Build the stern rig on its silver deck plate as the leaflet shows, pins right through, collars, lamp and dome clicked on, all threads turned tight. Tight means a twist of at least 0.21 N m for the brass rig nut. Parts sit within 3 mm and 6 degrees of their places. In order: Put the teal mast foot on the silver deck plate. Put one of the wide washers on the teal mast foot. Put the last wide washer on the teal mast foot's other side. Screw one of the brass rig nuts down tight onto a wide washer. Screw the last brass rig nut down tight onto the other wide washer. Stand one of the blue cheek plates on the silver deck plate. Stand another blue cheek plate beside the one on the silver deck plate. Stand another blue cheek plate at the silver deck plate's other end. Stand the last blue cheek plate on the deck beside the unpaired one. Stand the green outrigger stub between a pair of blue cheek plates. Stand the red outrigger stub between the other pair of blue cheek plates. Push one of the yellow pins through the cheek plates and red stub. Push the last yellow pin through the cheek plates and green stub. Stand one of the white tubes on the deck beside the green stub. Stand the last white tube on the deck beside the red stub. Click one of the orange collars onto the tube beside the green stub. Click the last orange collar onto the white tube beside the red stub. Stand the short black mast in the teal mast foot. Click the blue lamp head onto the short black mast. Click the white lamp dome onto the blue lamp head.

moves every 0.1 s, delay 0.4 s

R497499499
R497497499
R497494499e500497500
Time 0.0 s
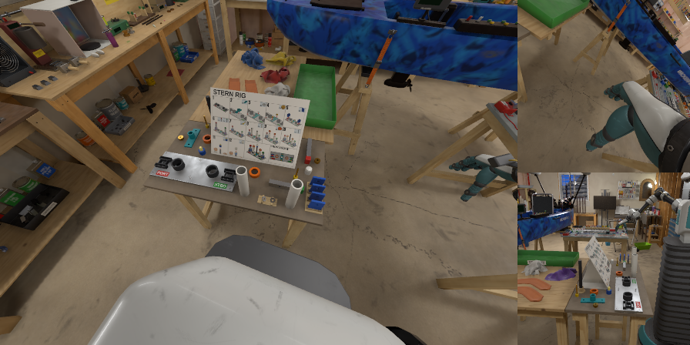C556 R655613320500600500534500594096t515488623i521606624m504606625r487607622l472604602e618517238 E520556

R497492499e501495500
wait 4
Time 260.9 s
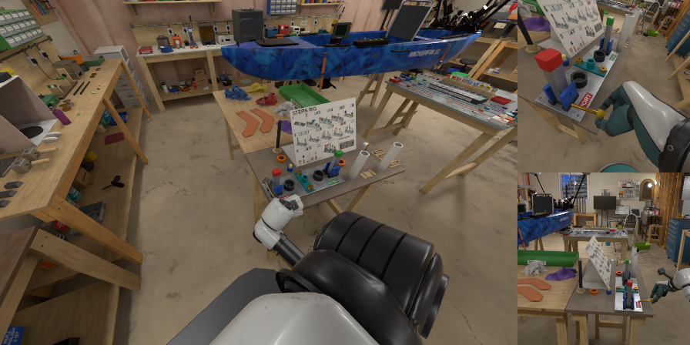C547 R527652347480589540591501542007t515531624i515561626m507545562r490543556l478541551e560628256 E459547

hold
hold
hold
hold
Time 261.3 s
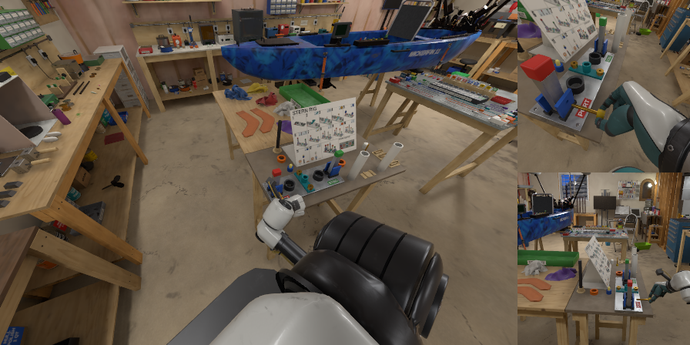C547 R529654350482588545593500537007t515531624i515561626m507545562r490543556l478541551e562627257 E459547

R497499501
R497500501
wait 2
R498499500
R497498504500501500500
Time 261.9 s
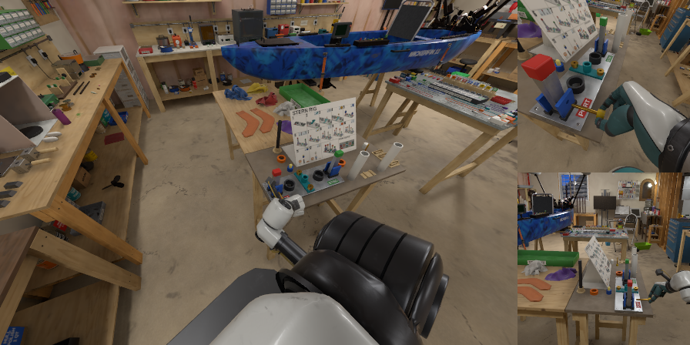C547 R528654350482588544593500537007t515531624i515561626m507545562r490543556l478541551e561627257 E459547

R496497507500503500500
R497497506
hold
hold
hold
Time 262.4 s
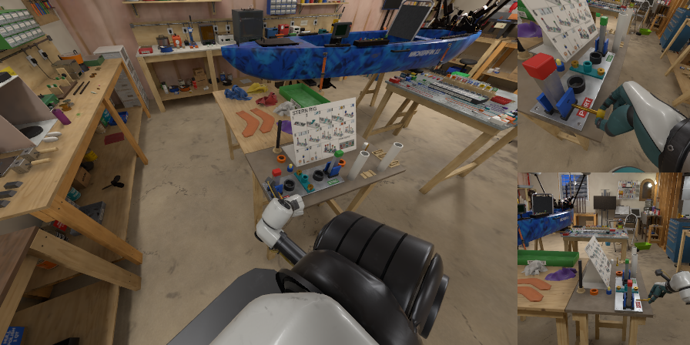C547 R528654351483588544593500537007t515531624i515561626m507545562r490543556l478541551e560628258 E459547

hold
hold
R499500501501500500500
R498500503501499501500
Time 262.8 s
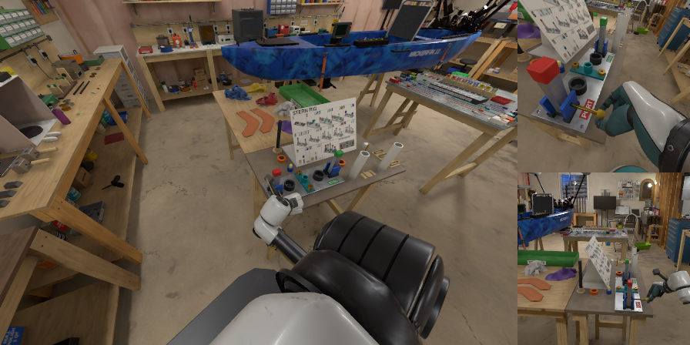C547 R528654352484588545594500534007t515531624i515561626m507545562r490543556l478541551e559628259 E459547

R497500505
R496499508501500500500
R495499511
R493498514
R492498516
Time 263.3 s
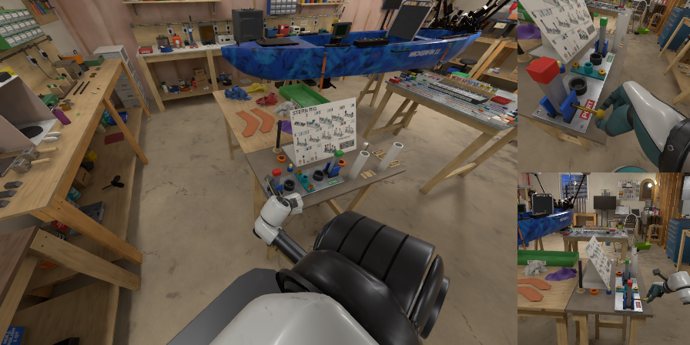C547 R528654353483587545594500535007t515531624i515561626m507545562r490543556l478541551e560628260 E459547

R492498517
R493499516
R493499515
R493498514
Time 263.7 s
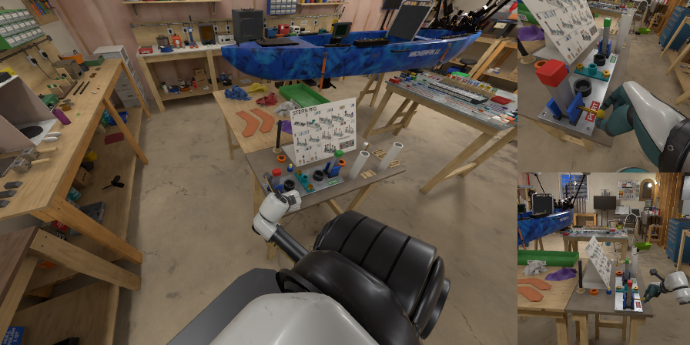C547 R526654357483587546594500535007t515531624i515561626m507545562r490543556l478541551e558629263 E459547

R493498512
R495498507
hold
hold
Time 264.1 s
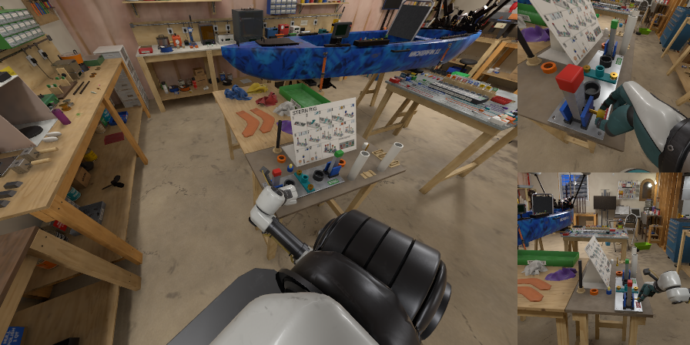C547 R524654363483587546594500535007t515531624i515561626m507545562r490543556l478541551e554630269 E459547

hold
hold
hold
hold
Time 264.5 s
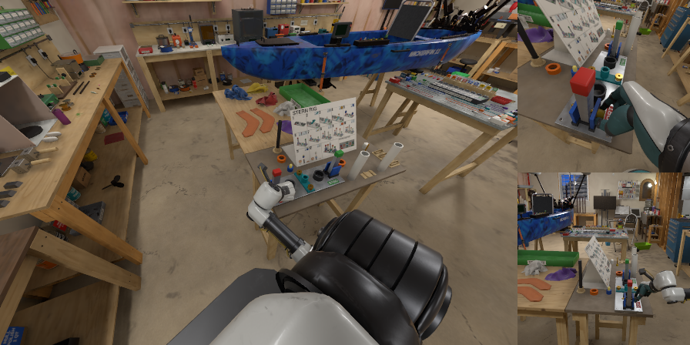C547 R522654367483587546594500535007t515531624i515561626m507545562r490543556l478541551e552630272 E459547

hold
R500499499
hold
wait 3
Rt501506498i501494498
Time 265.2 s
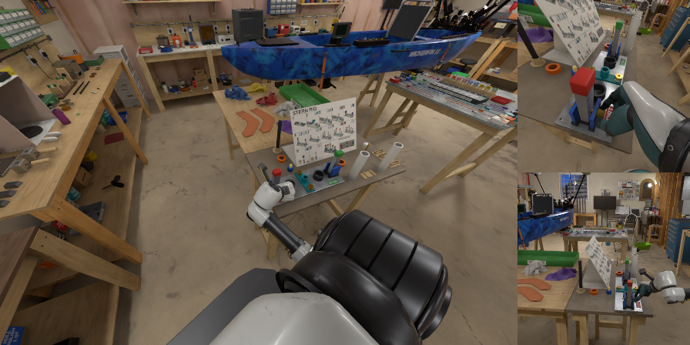C547 R522654367483587546594500535007t515531624i515561626m507545562r490543556l478541551e552630272 E459547

Rt501500500i500499500
Rt500498500i500502500
Rt500496500i500504500
Rt500494500i500507500m500500502r500499502l500499501
Ri500506500m500499507r500497503l501497503
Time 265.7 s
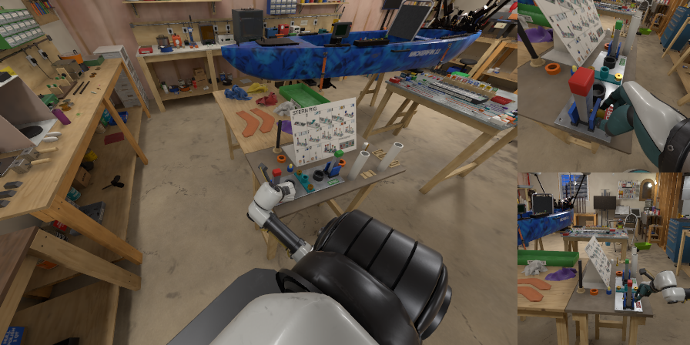C547 R522654367483587546594500535007t515531624i515561626m507545562r490543556l478541551e553630272 E459547

Rt500499500i500503500m500499505r500498506l500498505
Rm499500506r500499504
R500494498m499501504r500500503l500500503
R501485495r500500502
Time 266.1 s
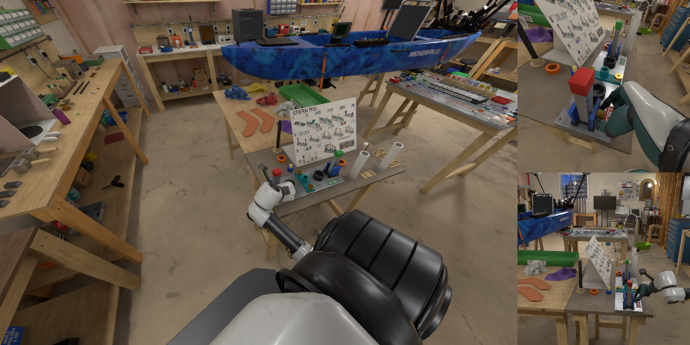C547 R522654367483587546594500535013t515527624i515565626m507545563r490543556l478541551e553630272 E459547

R502475492m500500502r500500502l501500502
R502468492500499499500m500500502r500500502
R501461494499495498500r500500502l501500502
R500451498499491497500m500500502r500500502
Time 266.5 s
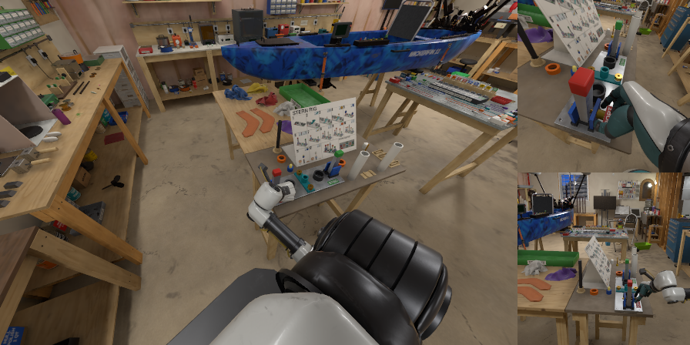C547 R522654366483587546594500535016t515525624i515568626m506544570r490540561l478539556e553630272 E459547

R495446507498485494500r500500502l500500502
R487448519496478492500
R480464530492473491500m500499501
R475483539489471492500
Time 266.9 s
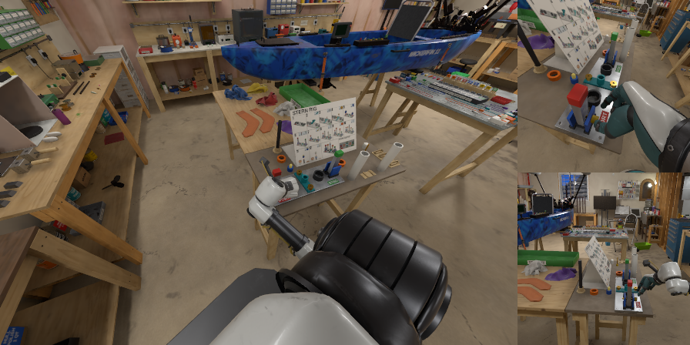C547 R524642364483587546593499537016t515526624i515568626m506544572r490540564l479539558e556629275 E459547

R474502544488470495500
R475515545488470497500
R480523542489471498500
R485526538490471500500
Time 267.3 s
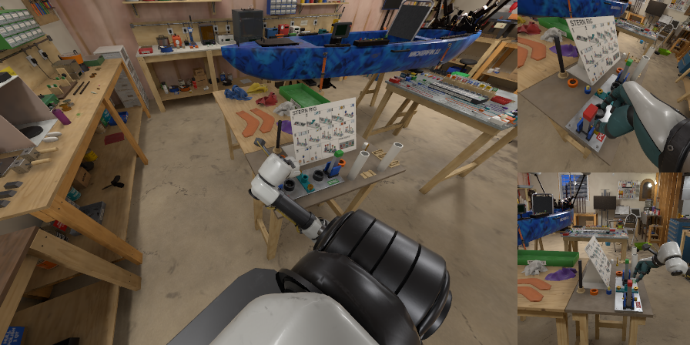C547 R520623370480592535578494562016t515526624i515568626m506544574r490540566l479539560e562622292 E459547

R489524533493472500500
R494519526496476501500
R496513519499482501500
R498507514501488500500
